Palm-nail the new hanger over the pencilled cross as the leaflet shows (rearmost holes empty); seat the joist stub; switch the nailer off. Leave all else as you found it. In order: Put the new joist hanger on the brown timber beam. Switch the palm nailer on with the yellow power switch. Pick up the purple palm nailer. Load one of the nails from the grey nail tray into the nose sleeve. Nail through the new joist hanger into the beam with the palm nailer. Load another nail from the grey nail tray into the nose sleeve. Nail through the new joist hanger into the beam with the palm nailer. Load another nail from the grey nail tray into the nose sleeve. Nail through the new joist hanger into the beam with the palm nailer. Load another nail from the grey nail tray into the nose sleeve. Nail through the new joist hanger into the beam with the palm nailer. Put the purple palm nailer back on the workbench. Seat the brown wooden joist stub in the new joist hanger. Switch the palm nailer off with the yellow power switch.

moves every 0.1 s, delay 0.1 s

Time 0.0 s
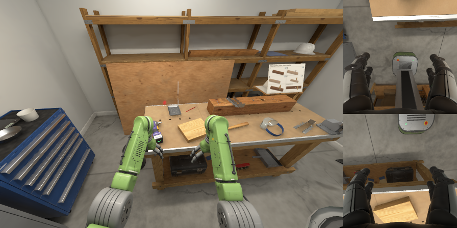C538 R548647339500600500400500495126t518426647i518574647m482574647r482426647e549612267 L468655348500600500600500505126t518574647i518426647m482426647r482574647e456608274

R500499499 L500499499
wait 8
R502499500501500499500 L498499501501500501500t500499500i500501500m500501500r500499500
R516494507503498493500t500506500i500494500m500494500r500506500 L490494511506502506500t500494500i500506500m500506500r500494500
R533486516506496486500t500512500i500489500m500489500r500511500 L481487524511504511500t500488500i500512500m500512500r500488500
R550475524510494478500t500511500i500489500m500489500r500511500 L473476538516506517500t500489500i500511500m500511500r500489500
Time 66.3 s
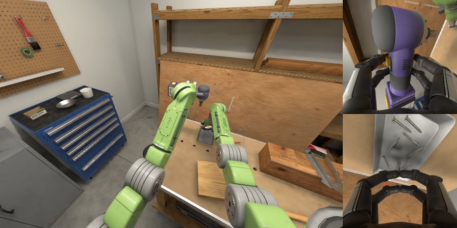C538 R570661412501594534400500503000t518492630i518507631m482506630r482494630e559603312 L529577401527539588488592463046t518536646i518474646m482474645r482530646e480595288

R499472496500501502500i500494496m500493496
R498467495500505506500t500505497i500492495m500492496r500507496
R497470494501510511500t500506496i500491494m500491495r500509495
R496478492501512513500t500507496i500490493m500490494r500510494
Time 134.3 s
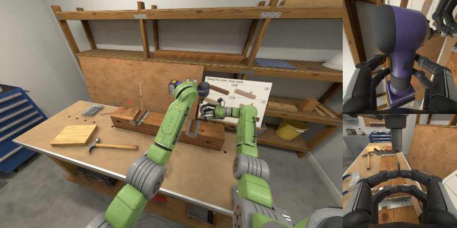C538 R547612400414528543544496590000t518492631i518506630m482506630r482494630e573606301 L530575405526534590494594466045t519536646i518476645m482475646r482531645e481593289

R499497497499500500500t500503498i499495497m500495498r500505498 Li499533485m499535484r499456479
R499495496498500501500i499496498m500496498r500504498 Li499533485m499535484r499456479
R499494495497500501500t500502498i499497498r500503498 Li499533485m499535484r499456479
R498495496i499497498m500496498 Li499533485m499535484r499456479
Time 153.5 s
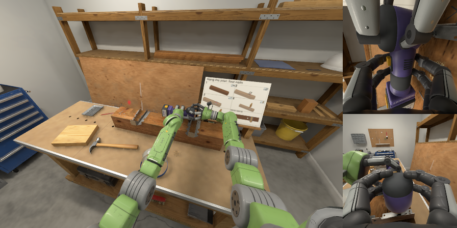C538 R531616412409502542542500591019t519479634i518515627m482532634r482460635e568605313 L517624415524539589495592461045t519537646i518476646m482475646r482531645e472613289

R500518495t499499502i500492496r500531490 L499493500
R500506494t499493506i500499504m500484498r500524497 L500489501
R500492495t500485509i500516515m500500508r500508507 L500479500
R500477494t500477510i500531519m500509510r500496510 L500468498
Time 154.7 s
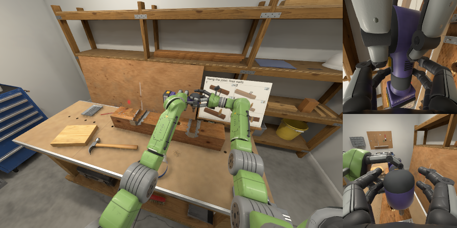C538 R535586405410504544544502590078t518454646i518548647m482547647r482453647e568602304 L521592409527538588493592462045t519538646i518477645m482476646r482532646e475601289

R504466489501501501500 L505463490
R503471490 L504469491500501500500
R502479493501501500500 L502476493
R502486495 L500484495501501500500
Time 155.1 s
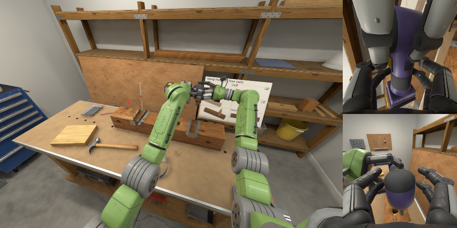C538 R537572401411503546546501589078t518453647i518547647m482547647r482453647e570598304 L524578407528537588493593463045t519538646i518477645m482476646r482532646e477594291

R506493493 L500492496
R512497490
R519499487
R523499484 L498496496
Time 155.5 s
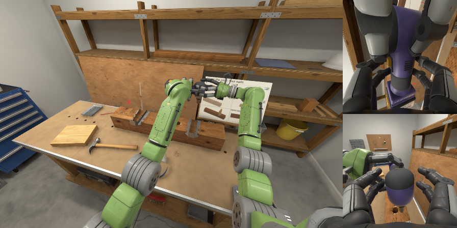C538 R540569400411503546546500589078t518453647i518547647m482547647r482453647e572597303 L525575406529537588492593464045t519538646i518477645m482476646r482532646e477592291

R522498484
R518498486
R510499491
R503499496
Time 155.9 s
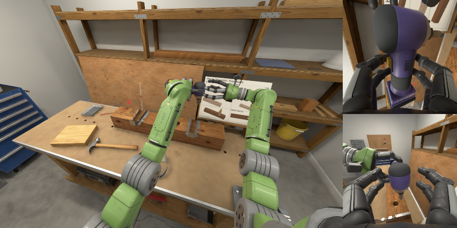C538 R550569394412503547547500588078t518453647i518547647m482547646r482453647e576598300 L524575406529537588492593464045t519538646i518477645m482476646r482532646e477592291

R499499498
hold
hold
hold
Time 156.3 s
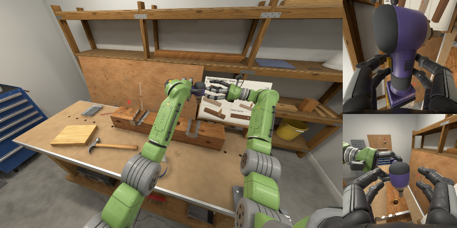C538 R551569394411503546546500589078t518453647i518547647m482547646r482453647e577598300 L524575406529537588492593464045t519538646i518477645m482476646r482532646e477592291

B501503501
B505511505
B511523511
B517535517
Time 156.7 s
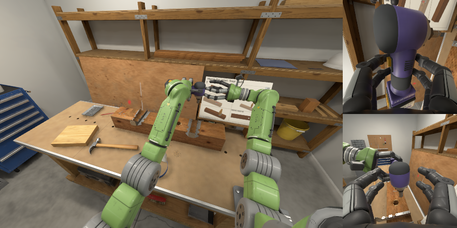C538 R551569394411502546546500589078t518453647i518547647m482547646r482453647e575598301 L524575406529537588492593464045t519538646i518477645m482476646r482532646e475592291

R489499501 B522545522
B525552526
B527556528
B527558528
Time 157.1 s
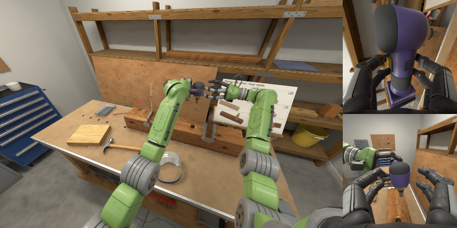C538 R550569394411503546546500589078t518453647i518547647m482547646r482453647e575598300 L523575407529537588493593464045t519538646i518477645m482476646r482532646e475592291

B526556527
B524552525
L502494494500500500500 B521545522
B517536518
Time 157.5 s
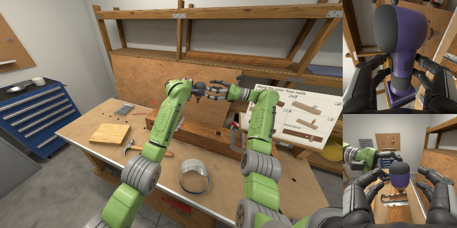C538 R552569393411503546546500589078t518453647i518547647m482547646r482453647e578598299 L525575406529537588493593464045t519538646i518477645m482476646r482532646e478592290

B512524513
B506512506
B505507503
B509511507
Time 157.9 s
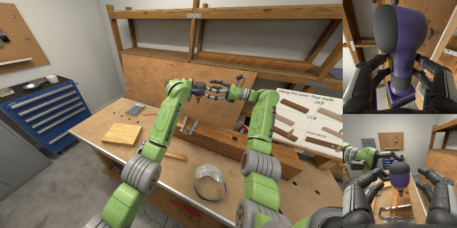C539 R552569393411504546546500589078t518453647i518547647m482547646r482453647e580598298 L525575406529537588493593463045t519538646i518477645m482476646r482532646e480592289

B517521513
B525532519
B532542525
B537548529
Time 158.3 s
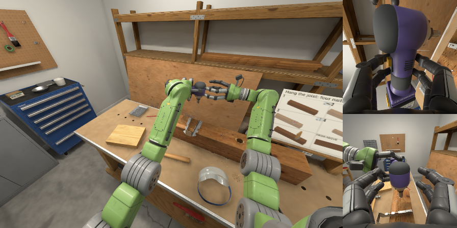C538 R550568395411502546546500589078t518453647i518547647m482547646r482453647e571598303 L523574407529537588492593464045t519538646i518477645m482476646r482532646e472592294

B539551531
B539551530
B537548528
B533543525
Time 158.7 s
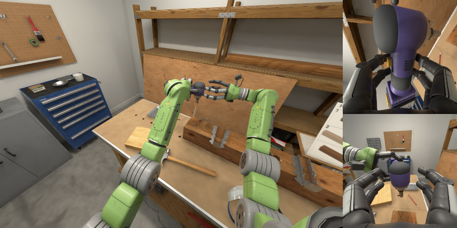C539 R551569394411504546546500589078t518453647i518547647m482547646r482453647e574598301 L524576406529537588493593463045t519538646i518477645m482476646r482532646e475592291

B528536522
B522528517
B514518511
B506508505
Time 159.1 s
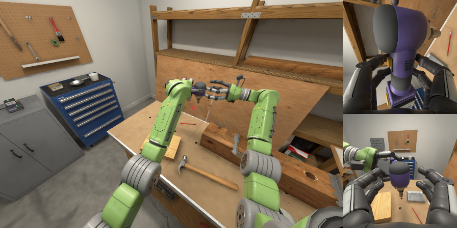C538 R552569393411503546546500589078t518453647i518547647m482547646r482453647e576598300 L525575406529537588493593463045t519538646i518477645m482476646r482532646e476592291

B506506505
B514511509
B524520514
B532528520
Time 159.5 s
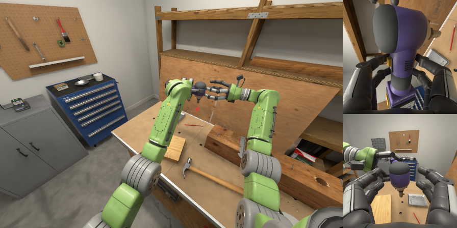C538 R551568394411502546546500589078t518453647i518547647m482547646r482453647e575598302 L525574406529537588492593464045t519538646i518477645m482476646r482532646e475592292

B539535525
B544539529
B547541530
B546541529
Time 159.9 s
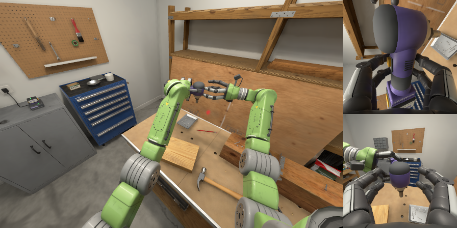C538 R550569395411503546546500589078t518453647i518547647m482547646r482453647e571598304 L523575407529537588493593463045t519538646i518477645m482476646r482532646e472592294

B544539528
B539535525
B533530522
B526523517
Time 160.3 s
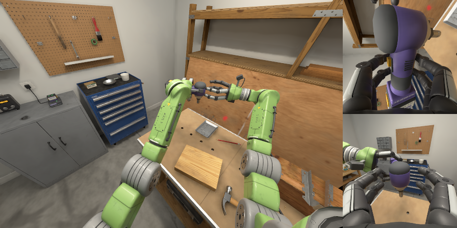C538 R552569393411503546546500589078t518453647i518547647m482547646r482453647e575598301 L525575406529537588493593463045t519538646i518477645m482476646r482532646e475592291

B518515512
B509507505
B506504503
B510506506
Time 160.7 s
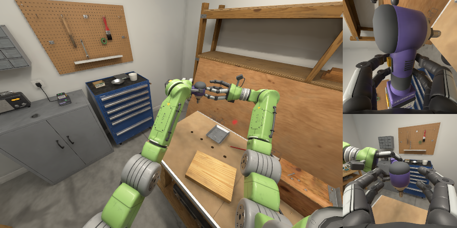C539 R552569393411503546546500589078t518453647i518547647m482547646r482453647e579598298 L525575405529537588493593463045t519538646i518477645m482476646r482532646e479592289

B519511511
B528516515
B537522520
B542526523
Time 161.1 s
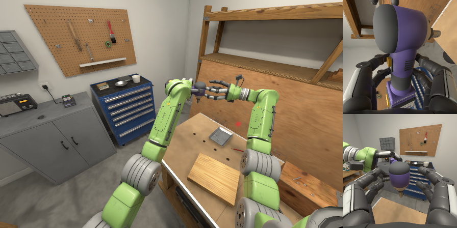C538 R550568395411502546546500589078t518453647i518547647m482547646r482453647e574598304 L524574407529536588492593464045t519538646i518477645m482476646r482532646e474592295

B546528525
B547528526
B547528526
B546527525
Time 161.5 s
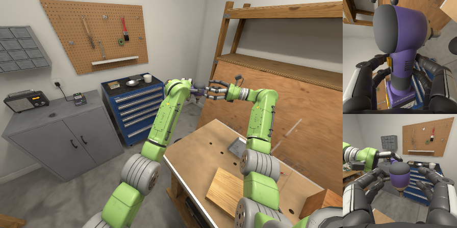C539 R551569394411503546546501589078t518453647i518547647m482547646r482453647e575598302 L524576407529538588493593463045t519538646i518477645m482476646r482532646e475592292

B543525523
B538523521
B532520518
B525515514
